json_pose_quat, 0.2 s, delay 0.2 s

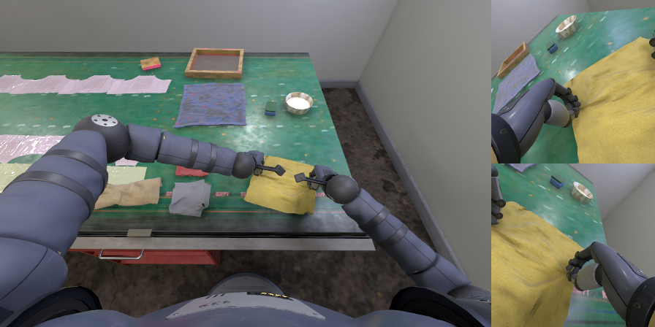R 470 -236 864, 5 8 -100, 97 -25 3, 0, tips 15 42 122, 23 55 125, 6 54 123, -10 43 56, -22 42 51. L 526 -46 864, 0 -9 -100, -97 23 -2, 0, tips 15 -42 122, 24 -55 125, 6 -55 123, -10 -43 56, -22 -42 51. Base. Head 0 55. Camera 122 0 1499, 57 0 -82, 0 -100 0
{"right": {"position": [0.470, -0.236, 0.864], "rotation": [0.017, -0.789, -0.613, -0.045], "gripper": 0.000, "thumb": [0.015, 0.042, 0.122], "index": [0.023, 0.055, 0.125], "middle": [0.006, 0.054, 0.123], "ring": [-0.010, 0.043, 0.056], "little": [-0.022, 0.042, 0.051]}, "left": {"position": [0.526, -0.046, 0.864], "rotation": [0.028, 0.618, -0.785, 0.036], "gripper": 0.000, "thumb": [0.015, -0.042, 0.122], "index": [0.024, -0.055, 0.125], "middle": [0.006, -0.055, 0.123], "ring": [-0.010, -0.043, 0.056], "little": [-0.022, -0.042, 0.051]}, "base": [0.000, 0.000, 0.000], "head": [0.001, 0.960]}

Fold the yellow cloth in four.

{"right": {"position": [0.470, -0.236, 0.874], "rotation": [0.018, -0.789, -0.613, -0.043], "thumb": [0.018, 0.056, 0.116], "index": [0.021, 0.046, 0.121], "middle": [0.005, 0.048, 0.121]}, "left": {"position": [0.525, -0.046, 0.874], "rotation": [0.029, 0.618, -0.785, 0.035], "thumb": [0.017, -0.056, 0.116], "index": [0.022, -0.046, 0.121], "middle": [0.006, -0.049, 0.121], "little": [-0.021, -0.041, 0.052]}}
